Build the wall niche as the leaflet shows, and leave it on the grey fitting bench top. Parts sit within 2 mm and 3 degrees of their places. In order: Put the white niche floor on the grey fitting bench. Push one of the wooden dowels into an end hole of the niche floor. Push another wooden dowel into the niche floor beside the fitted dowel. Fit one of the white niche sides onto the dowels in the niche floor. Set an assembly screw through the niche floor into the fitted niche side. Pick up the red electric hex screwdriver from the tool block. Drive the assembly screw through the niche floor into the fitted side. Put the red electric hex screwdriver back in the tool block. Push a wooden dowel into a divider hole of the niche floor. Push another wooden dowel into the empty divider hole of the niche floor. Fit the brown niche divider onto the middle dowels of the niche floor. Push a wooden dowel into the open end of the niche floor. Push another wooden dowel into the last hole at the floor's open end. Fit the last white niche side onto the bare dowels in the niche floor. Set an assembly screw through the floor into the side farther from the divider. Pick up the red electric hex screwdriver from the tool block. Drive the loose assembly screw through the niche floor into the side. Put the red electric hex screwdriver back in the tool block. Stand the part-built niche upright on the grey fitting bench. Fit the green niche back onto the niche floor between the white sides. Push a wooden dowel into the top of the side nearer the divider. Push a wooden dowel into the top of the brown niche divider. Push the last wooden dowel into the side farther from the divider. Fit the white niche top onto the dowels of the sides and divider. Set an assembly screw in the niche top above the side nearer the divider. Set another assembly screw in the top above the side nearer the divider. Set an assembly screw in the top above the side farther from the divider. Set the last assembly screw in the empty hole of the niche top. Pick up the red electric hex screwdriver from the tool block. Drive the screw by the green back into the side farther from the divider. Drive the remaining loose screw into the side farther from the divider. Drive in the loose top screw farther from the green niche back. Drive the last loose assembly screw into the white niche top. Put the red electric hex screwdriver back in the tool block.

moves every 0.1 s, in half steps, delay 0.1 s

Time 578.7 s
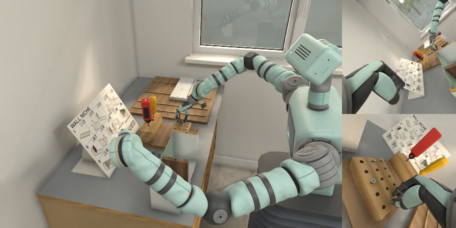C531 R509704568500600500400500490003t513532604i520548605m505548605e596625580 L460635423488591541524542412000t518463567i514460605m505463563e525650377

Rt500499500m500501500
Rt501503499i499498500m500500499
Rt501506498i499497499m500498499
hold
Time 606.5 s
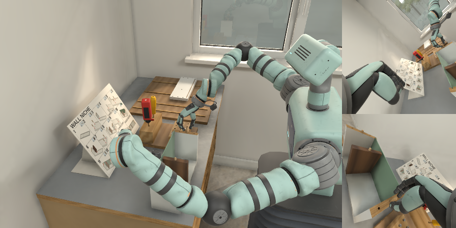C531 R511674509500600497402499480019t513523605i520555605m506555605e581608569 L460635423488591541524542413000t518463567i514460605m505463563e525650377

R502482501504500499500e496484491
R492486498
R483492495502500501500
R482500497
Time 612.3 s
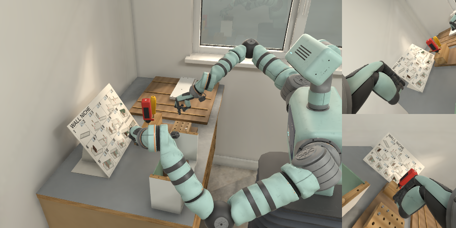C531 R504670534486599495406488531000t518537567i515541605m505537563e589607573 L465647444483592535566537435000t518463567i514460605m505463563e529666383

R481536549496534509500 L514524549500470492500
R480538546496534509500 L514522549502470492500
R480536544496530509500 L514522547502470492500
R483532541496528507500 L514524547501470490500
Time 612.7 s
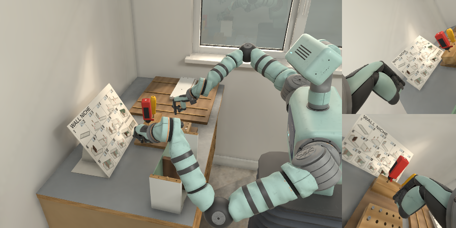C531 R499678545478598496418484555000t518537567i515541605m505537563e586613573 L468653456481593532582533454000t518463567i514460605m505463563e530670390

R487526532498524506500 L514522549501468490500
R492516521499516504500 L513522547502468492500
R495508511499508504500 L513522545502472494500
L513518538500476494500
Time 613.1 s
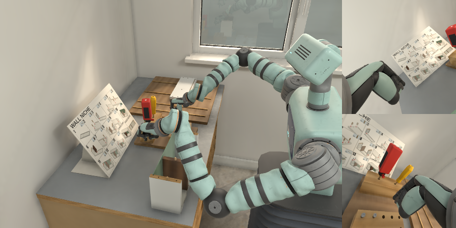C531 R495685553474596498430482569000t518537567i515541605m505537563e583617573 L470659466480594528593527475000t518463567i514460605m505463563e531672401

L511512530500480494500
L507508520501486496500
L506504510501492498500
hold
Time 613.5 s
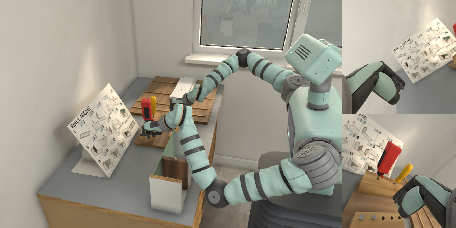C531 R495685554472596498431482570000t518537567i515541605m505537563e583618573 L472662474480595525597523490000t518463567i514460605m505463563e533672410

hold
hold
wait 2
R501496496 L499498496
hold
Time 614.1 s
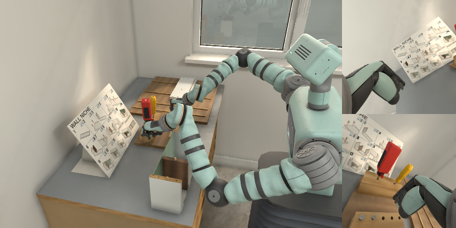C531 R495685554472596498431482570000t518537567i515541605m505537563e583618573 L472663474480595525597522491000t518463567i514460605m505463563e533672411

hold
hold
R503496497e499512502 L503496497
Re504542509
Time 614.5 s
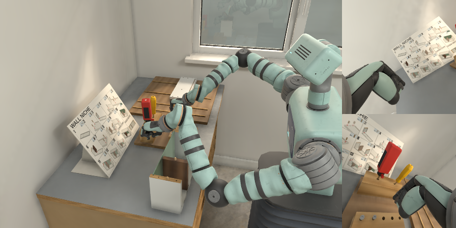C531 R495685553472596498431482570000t518537567i515541605m505537563e583618573 L472663474480595525597522491000t518463567i514460605m505463563e533672410

Re512568516
Re515578514
Re513582507
Re510586501
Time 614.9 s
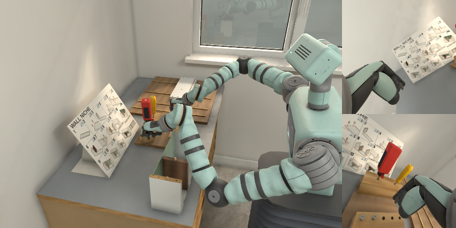C531 R495685553473596498431482570000t518537567i515541605m505537563e586630576 L472663474480595525597522491000t518463567i514460605m505463563e533672410

R501496498e508590494
Re506594485
Re504596476
Re501598465
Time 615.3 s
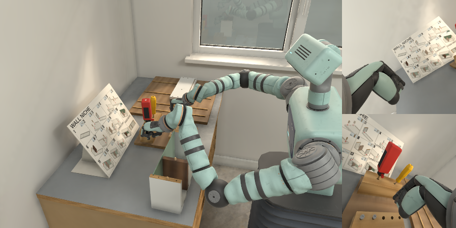C531 R495685553473596498431482570000t518537567i515541605m505537563e589649575 L472663474480595525597522491000t518463567i514460605m505463563e533673410

Re496600451
Re493598438
R501496496e488592427
R501496496e485584417
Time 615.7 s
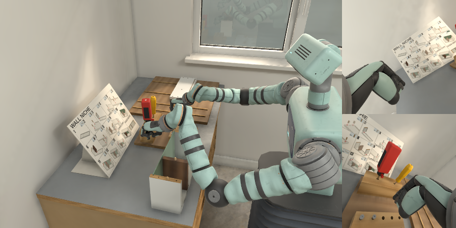C531 R495685553473596497431483570000t518537567i515541605m505537563e589671565 L472663474480595525597522491000t518463567i514460605m505463563e533672410

Re480572410
R499494496502502501500e476558403
Re473546398
R500494494e473532398
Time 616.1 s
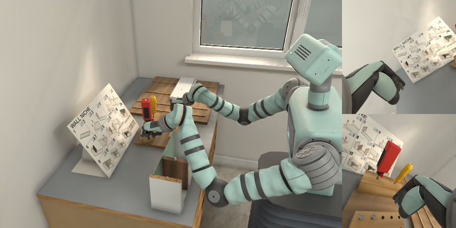C531 R495685554473596497431483570000t518537567i515541605m505537563e586687546 L472663474480595525597522491000t518463567i514460605m505463563e533673410

Re480516428
hold
R499494496
hold
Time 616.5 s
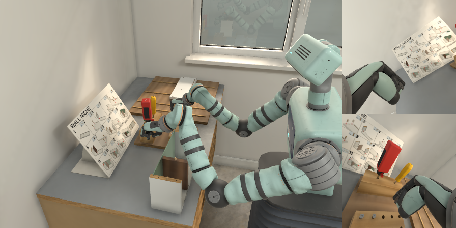C531 R495685553473596498431483570000t518537567i515541605m505537563e582692531 L472663474480595525597522491000t518463567i514460605m505463563e533673410

hold
B500499500
B500495500
B500488500
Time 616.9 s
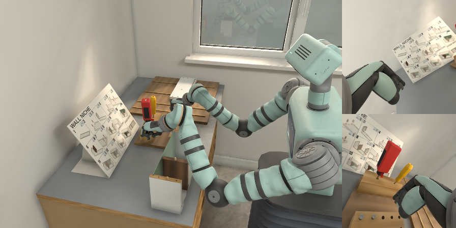C531 R495685553473596498431482570000t518537567i515541605m505537563e582692532 L472663474480595525597522491000t518463567i514460605m505463563e533673410

B500479500
B501472500
B501465500
B501458500
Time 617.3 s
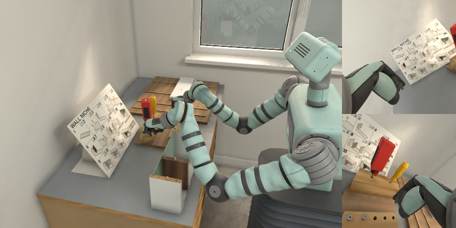C531 R497685561473596498431482570000t518537567i515541605m505537563e584692540 L474663481480595525597522491000t518463567i514460605m505463563e535672419

B501452500
B501447500
B501442500
B501438500
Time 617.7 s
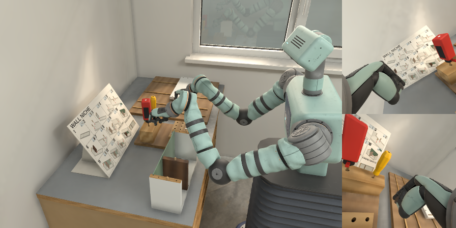C531 R501685581473596498431482570000t518537567i515541605m505537563e589692560 L478663502480595525597522491000t518463567i514460605m505463563e540673439

B501435500
B502432500
B502431500
B501430500
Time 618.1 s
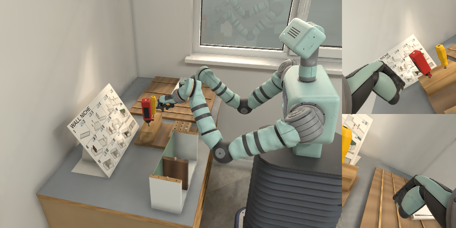C531 R508685610473596498431482570000t518537567i515541605m505537563e595692588 L485663530480595525597522491000t518463567i514460605m505463563e546673467

B501431500
B501432501
B501435500
B501438500
